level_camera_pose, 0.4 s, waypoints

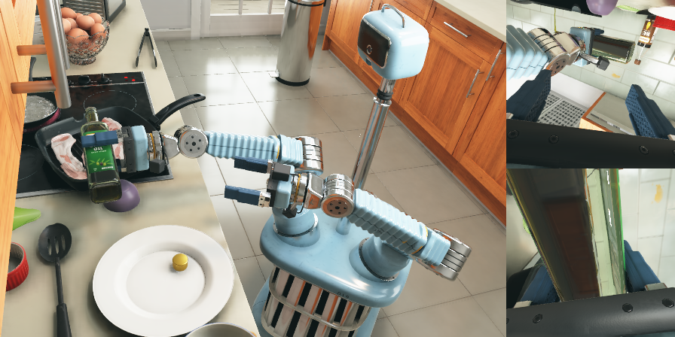R -295 629 796, -94 1 -34, 1 -100 -5, 66. L 23 634 765, -99 0 17, -17 0 -99, 94. Camera 1670, 6 62 78, 100 -10 0
R426657449406501466501400495066 L506658441401500517483500401094

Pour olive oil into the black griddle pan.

R426657449406501466501400495056 L506658441401500516484500401094
